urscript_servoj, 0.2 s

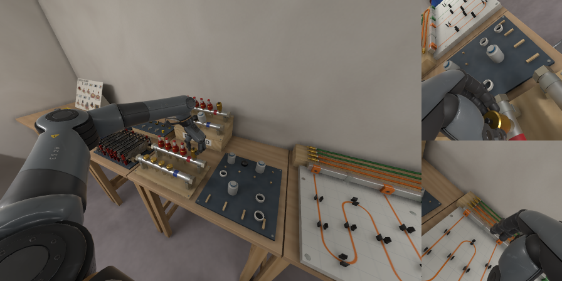R joints 74 138 -42 134 121 -68 27, 401 -365 403, -1 0 -100, 100 0 -1, 96, tips 17 -13 122, 29 106 123, 6 107 125, -18 107 121. L joints 78 74 -77 84 122 -74 -68, 595 309 136, 0 20 -98, -1 98 20, 24, tips 18 -25 123, 25 -65 124, 6 -66 125, -13 -41 58. Torso joints 665. Base. Head 22 36. Camera 131 33 576, 75 30 -58, 37 -93 0
servoj([1.2963, 2.4135, -0.7305, 2.3318, 2.1166, -1.1896, 0.4667]) # right
rq_move(0) # right
set_thumb([0.017, -0.013, 0.122]) # right
set_index([0.029, 0.106, 0.123]) # right
set_middle([0.006, 0.107, 0.125]) # right
set_ring([-0.018, 0.107, 0.121]) # right
servoj([1.3544, 1.2919, -1.3379, 1.4695, 2.1302, -1.2863, -1.1892]) # left
rq_move(192) # left
set_thumb([0.018, -0.025, 0.123]) # left
set_index([0.025, -0.065, 0.124]) # left
set_middle([0.006, -0.066, 0.125]) # left
set_ring([-0.013, -0.041, 0.058]) # left
set_torso([0.665])
set_base([0.000, 0.000, 0.0000])
set_head([0.3840, 0.6210])

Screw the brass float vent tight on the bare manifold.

servoj([1.3506, 1.1653, -1.2838, 1.3146, 2.1203, -1.5505, -1.6211]) # left
rq_move(231) # left
set_thumb([0.021, -0.060, 0.109]) # left
set_index([0.024, -0.048, 0.118]) # left
set_middle([0.006, -0.045, 0.115]) # left
set_base([0.000, 0.000, 0.0001])
